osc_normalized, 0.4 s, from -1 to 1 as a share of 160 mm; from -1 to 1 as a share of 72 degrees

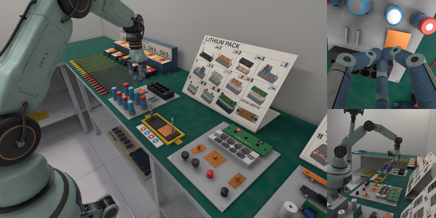R 484 257 94, -5 -7 -100, 29 95 -8, 1, tips 0 -8 146, 8 4 147, -7 5 147. Base. Camera 73 -491 490, 48 67 -57, 79 -62 -5

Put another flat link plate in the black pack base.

[-0.035, 0.104, -0.012, 0.011, -0.050, -0.545, -0.01, 0.000, -0.195, -0.006, 0.165, 0.092, 0.001, -0.175, 0.094, 0.001, 0.000, 0.000, 0.000]
